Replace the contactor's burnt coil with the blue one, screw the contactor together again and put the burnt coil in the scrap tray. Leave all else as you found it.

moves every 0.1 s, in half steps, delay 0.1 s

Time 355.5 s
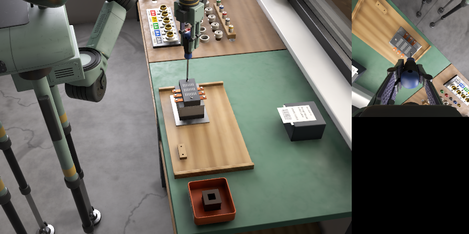C544 R506686537500600500432500573031e446668589

R500506498500624500500e500502502
R498506498500626500500e500502502
R498506498500628500500e498502502
R496506498500628500500e498502502
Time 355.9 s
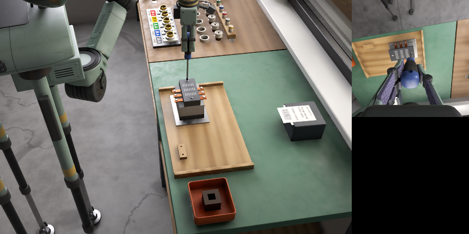C544 R506686536500600500515500599031e447669589

R498506500500624500500e498502502
R496506501500624500500e496504503
R498506502500624500500e496504503
R498506502500626500500e496502503
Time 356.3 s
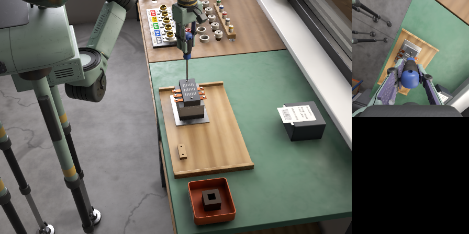C544 R505686536500600500586500551031e446669589

R498506504500628500500e496502503
R498506504500626500500e494502503
R499506504500624500500e496504503
R499506504500626500500e496502503
